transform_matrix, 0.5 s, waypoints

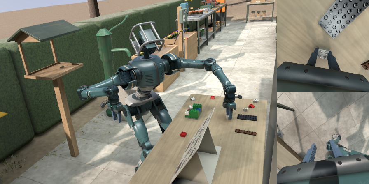R 235 -425 136, 1 0 -100, -99 -14 -1, 46. L 577 290 20, -1 1 -100, 87 -49 -1, 31. Base. Camera 1571 -1064 917, -79 49 -38, 56 82 -10
right matrix: 0.145 -0.989 0.008 0.235 -0.989 -0.145 0.002 -0.425 0.000 -0.008 -1.000 0.136; gripper: 0.046
left matrix: 0.492 0.870 -0.011 0.577 0.871 -0.492 0.006 0.290 0.000 -0.012 -1.000 0.020; gripper: 0.031
base: 0.000 0.000 0.000

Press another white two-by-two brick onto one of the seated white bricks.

right matrix: 0.145 -0.989 0.009 0.235 -0.989 -0.145 0.002 -0.425 0.000 -0.009 -1.000 0.136
left matrix: 0.493 0.870 -0.010 0.575 0.870 -0.493 0.006 0.289 0.000 -0.012 -1.000 0.040; gripper: 0.000
